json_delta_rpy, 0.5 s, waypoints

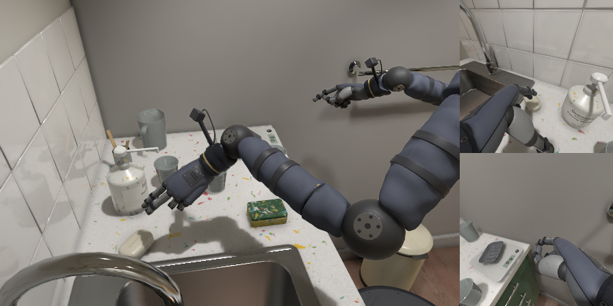R 499 -33 136, 32 63 -71, 89 -45 0, 0, tips 33 78 95, 29 110 121, 5 40 64, -10 38 59, -22 38 55. L 544 572 112, 60 8 -80, 13 -99 0, 96, tips 15 12 123, 24 -105 124, 6 -106 125, -10 -40 66, -21 -40 59. Camera 9 872 638, 60 -57 -57, -69 -72 -1

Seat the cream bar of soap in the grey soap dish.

{"right": {"position": {"x": 0.0, "y": 0.0, "z": -0.1}, "thumb": {"thumb_x": 0.0, "thumb_y": -0.1, "thumb_z": 0.0}, "index": {"index_x": -0.1, "index_y": -0.6, "index_z": 0.1}, "middle": {"middle_x": 0.0, "middle_y": -0.4, "middle_z": 0.0}, "ring": {"ring_x": 0.0, "ring_y": 0.0, "ring_z": -0.1}, "little": {"little_x": 0.2, "little_y": 0.1, "little_z": -0.1}}, "left": {"position": {"x": -22.4, "y": 88.5, "z": -22.6}, "rotation": {"roll": 0.3, "pitch": -0.8, "yaw": 10.2}, "thumb": {"thumb_x": -0.8, "thumb_y": -0.7, "thumb_z": 0.0}, "index": {"index_x": -0.1, "index_y": -0.3, "index_z": 0.9}, "middle": {"middle_x": -0.1, "middle_y": -0.2, "middle_z": 0.0}, "ring": {"ring_x": -0.1, "ring_y": 0.1, "ring_z": 0.0}, "little": {"little_x": -0.5, "little_y": -0.1, "little_z": -0.8}}}
